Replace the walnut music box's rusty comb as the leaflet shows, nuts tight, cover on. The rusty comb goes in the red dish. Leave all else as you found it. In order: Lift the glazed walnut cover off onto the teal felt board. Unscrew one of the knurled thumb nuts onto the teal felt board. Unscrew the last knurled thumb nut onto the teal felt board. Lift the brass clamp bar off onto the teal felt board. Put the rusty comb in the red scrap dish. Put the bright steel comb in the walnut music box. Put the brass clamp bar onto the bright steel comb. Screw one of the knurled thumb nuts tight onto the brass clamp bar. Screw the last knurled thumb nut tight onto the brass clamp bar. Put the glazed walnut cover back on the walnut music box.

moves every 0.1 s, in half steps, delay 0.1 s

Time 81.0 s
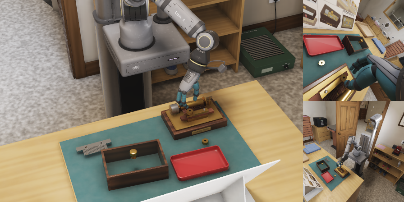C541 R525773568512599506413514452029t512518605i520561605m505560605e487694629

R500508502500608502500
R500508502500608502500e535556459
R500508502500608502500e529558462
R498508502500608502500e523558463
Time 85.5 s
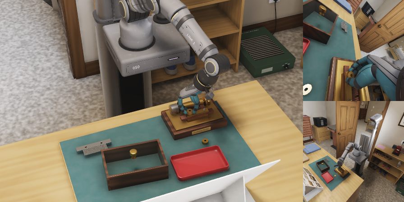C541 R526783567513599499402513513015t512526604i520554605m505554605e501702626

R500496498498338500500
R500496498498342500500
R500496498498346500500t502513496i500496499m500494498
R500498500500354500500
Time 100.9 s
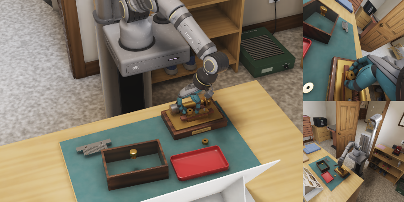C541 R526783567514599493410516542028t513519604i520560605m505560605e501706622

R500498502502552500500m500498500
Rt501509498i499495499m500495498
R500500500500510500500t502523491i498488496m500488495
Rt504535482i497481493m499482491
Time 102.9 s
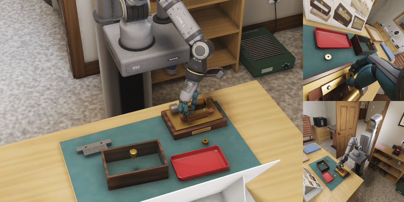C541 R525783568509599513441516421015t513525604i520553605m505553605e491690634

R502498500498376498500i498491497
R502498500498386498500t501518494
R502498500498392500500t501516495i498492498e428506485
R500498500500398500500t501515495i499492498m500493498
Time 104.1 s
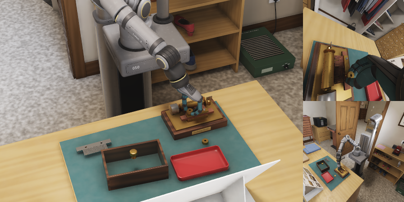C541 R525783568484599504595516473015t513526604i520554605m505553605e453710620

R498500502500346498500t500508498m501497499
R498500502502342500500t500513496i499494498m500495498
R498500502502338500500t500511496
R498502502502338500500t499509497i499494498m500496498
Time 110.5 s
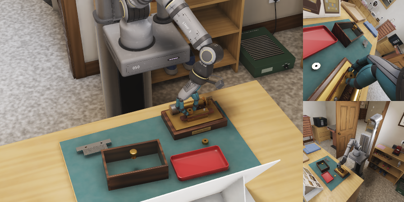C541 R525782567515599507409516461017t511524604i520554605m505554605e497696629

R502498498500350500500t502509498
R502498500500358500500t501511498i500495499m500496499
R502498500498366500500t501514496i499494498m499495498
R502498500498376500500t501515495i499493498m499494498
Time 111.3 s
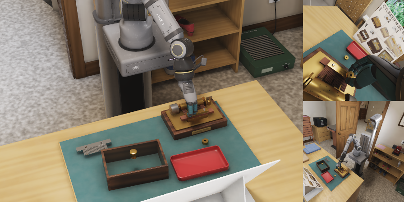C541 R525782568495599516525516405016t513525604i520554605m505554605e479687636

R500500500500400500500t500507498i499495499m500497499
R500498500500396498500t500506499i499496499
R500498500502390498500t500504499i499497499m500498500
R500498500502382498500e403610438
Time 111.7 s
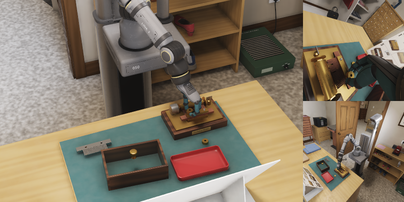C541 R525782568487599511571517432016t512525605i520554606m505554605e466693630

R498498500502374498500t500504499
R498498500502364498500t500504499i500498499m501499499
R498498500502354498500t500504499
R498500502502348500500
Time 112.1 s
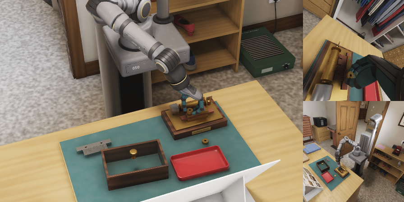C541 R525782568483599501598517492017t513524605i520555605m505554605e453709620

R496500502502342500500t500507498i499495499m500497499
R496502502502340500500t500510497i499493498m499495498e587568453
R496502502502336500500t500514496i499490498m499493498
R496502502502336500500i499490497m499492497
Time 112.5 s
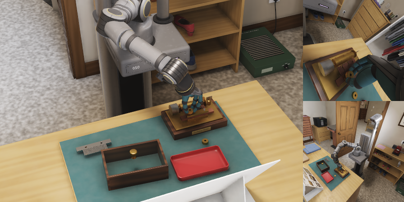C541 R525782567488599488572517568016t513526604i520555605m505554605e460723612

R496500502502350502500t501514495
R496500501502372502500t501512496i498492498m500493498
R496500501500408502500t501510497i499494499m501495499
R498500500500446502500t501510497m501496499
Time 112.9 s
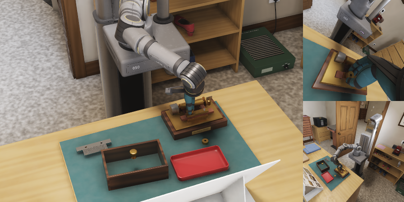C541 R525782568501599484498516599015t512526604i520554605m505553605e478728608

Rt500505499i500497499m500498499
R498500498500490500500t500501500i500500499m499500500
Rt500499500i500501500m499501500e498504500
Ri500502500m500502500
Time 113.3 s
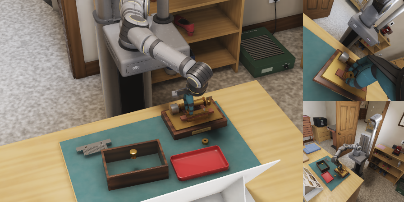C541 R525782568502599484487516598017t512525604i521554605m505554605e479728608

Rt500498500i500502500m500502500
Rt500498500i500503500m500503500
Rt501495500i500504500m500505500
hold
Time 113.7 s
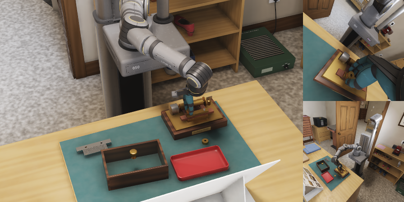C541 R525782567502599484486516598021t512523604i521557605m505557605e479729608

Rm501503500
hold
R500498500500514500500
R500496500500536500500t500499500
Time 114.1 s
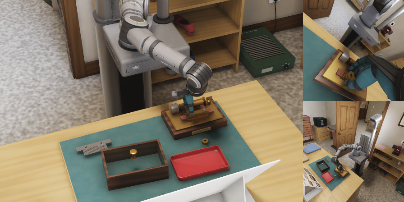C541 R525782567502599484488516598028t512519604i521560605m505560605e479729608

R500496500500572500500
R500496500500610500500e432494505
R500496500500640500500
R500496500502656498500
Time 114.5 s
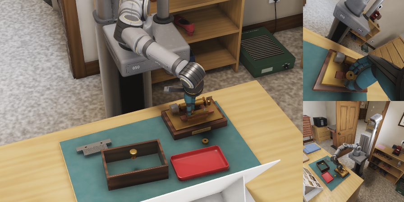C541 R525782567495599484525517595029t512519604i521560605m506560605e475728608

R500494498502662498500
R500496498501664496500e399444545
R500498498501666496500
R500498500501666496500
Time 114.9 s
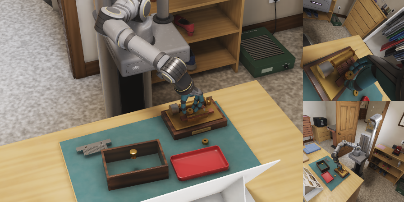C541 R525781567484598494593517533029t512519604i521560605m506560605e456719614

R500500500499666496500e483384571
R498500500499666496500
R498504500499666496500
R498502500498666496500
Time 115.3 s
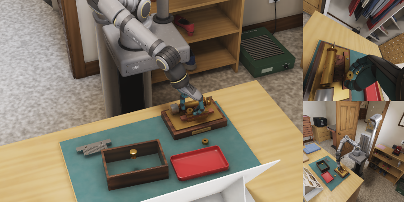C541 R525782568485598509584518448029t512518604i521560605m506560605e458700625

R496498499496666497500
R495488495494666497500e644432570
R497484492492666497500
R497484492492666499500
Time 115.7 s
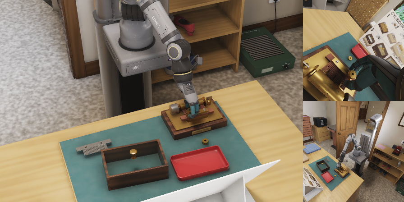C541 R525783569495598518524518405029t512518604i521560605m506560605e476688634

R497490494492668501500
R498494496494668503500
R498498498497666504500
R498502502499666504500e560562448
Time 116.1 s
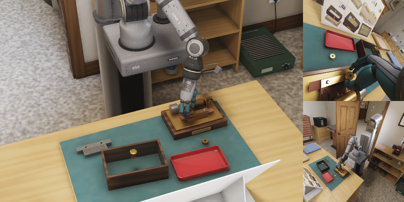C541 R525782567511599512440516422029t512518604i521560605m506560605e489689635

R499504504501666504500
R499504506501666504500
R499502504502652504500t500505500i499495500m500495500
R501502504502628504500
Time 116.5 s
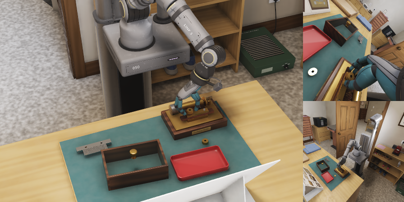C541 R525782567516599500401516498029t512519604i521560605m506560605e498698627

R501500504502592502500i500495500m500495500
R500500502i500499500m500498500
Rt501510497i499495498m500495498
R500500500500508500500t503523491i498488496m499489495
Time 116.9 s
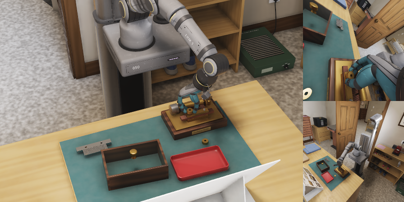C541 R525782568513599493411514544019t512523604i520555605m506556605e501707622

Rt503527488i498485495m499486494
Rt503526488m499487494
R498498500t503527488i498485494m500487494
Rt503525489i498486495m500488495
Rt502523491i498487496m500489496
R496498501t502519493i498490497m499491497
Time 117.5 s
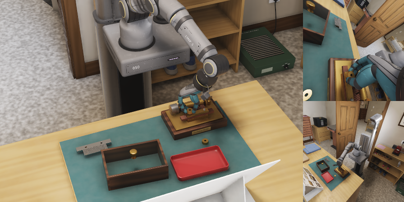C541 R526782568512599493412514546014t513527603i521552605m506553604e502707622

Rt501515495i498492498m499493498
Rt501511496i498494498m499495498
Rt501508498i498496499m500497499
Rt501506498i499498499m500498499
Rt501506499m500499500
Rt501509498i499497499m500498499
R498498500500498500500t501513496i499494498m500495498
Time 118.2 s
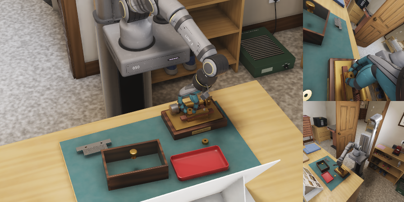C541 R525782568512599493412514546016t513524604i520553605m505554605e501707622

R500500498500478500500t501518494i499492497m500493497
R500502498502452500500
R500500498502414500500t502518494i499491498m500492498e489464522
R500500498500382500500
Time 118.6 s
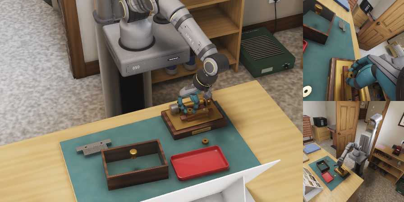C541 R525783568513599496407514533014t513526604i520552604m505553604e501706623

R500500498500362500500m499492497
R500500498500352500500t501516494i498492497m499493497
R502500498500350500500t501512496i498495498m500496498
R502500498500350500500t500509498i499496499m501498499e447442545
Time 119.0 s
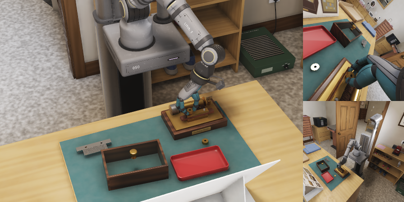C541 R525783567513599506408514464014t513525604i520552605m505552605e498697629

R502500500500356500500t500508498i499497499
R502500500500362500500t500510497i499496499m500497499
R502500500500370500500t500510497
R500500500500380500500
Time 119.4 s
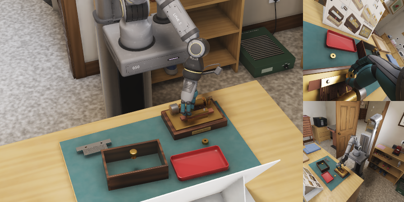C541 R525782568505599513459514410015t513525604i520553605m505553605e490689635

R500500500500388500500t500513496i499494498m500496498
R500500500500396498500t500514496i499493498m500495499e434500492
R500500500500402498500t500515495i499492497m500494498
R498502500500404498500t501516495i499491497m500493498
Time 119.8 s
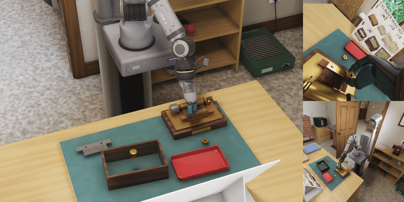C541 R526782568496599514525515404015t513526604i520553605m505554605e479687636

R500502500500406498500t501515495
R500502500502404498500t501514496i499492498
R500500498502400498500
R500500498502394498500e387598440
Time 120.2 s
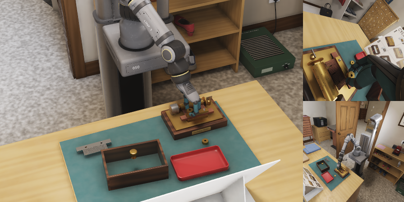C541 R526783568489599510569515429015t513526604i520552605m505553605e464693630

R498500498502386498500t500512496i499494498m500495498
R498500500502378498500t500511497i499495499m500496499
R498500500504370498500t500509497i499496499m500497499
R498500500504362498500t500508498m500498499
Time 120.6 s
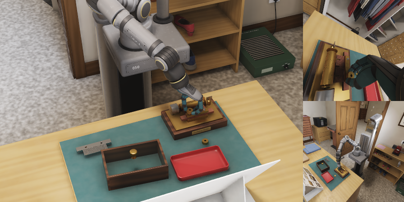C541 R525782568485599501597515484015t512525604i520553605m505553605e452710620

R498500500504356498500t500507498i499496499
R498500500504350498500e565590443
R498498500504346499500
R496498501504348499500t500509498i499494498m500496499
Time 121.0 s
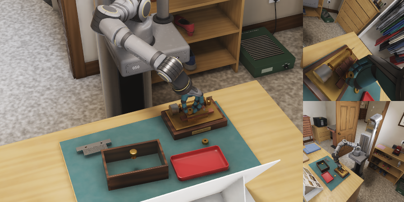C541 R525782567487599492586515549016t513525604i520554606m506554605e456721614

R498498502504368501500i499493498
R498498502504394501500t500509497m500494498
R498492502504432501500t500508498m500494498
R498488500t500506498i499494498m500496498
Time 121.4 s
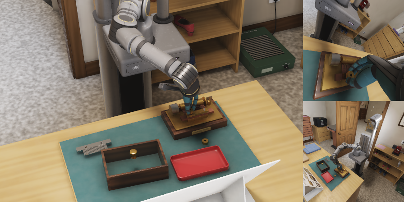C541 R525782567495599486535515593015t513526604i520554606m506555605e470728609

R498484500502484502500t500505498
R500484500t500505499i499496499m500497499
Rt500508498i499496499
R500492500t501513496i499494498m499495498
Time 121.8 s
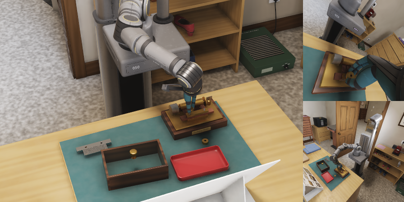C541 R525780567496599487525514596016t512525604i520553605m506554605e474728608

Rt501514496i499493498m499494498
Rt502513496
Rt502512497
Rt502510497
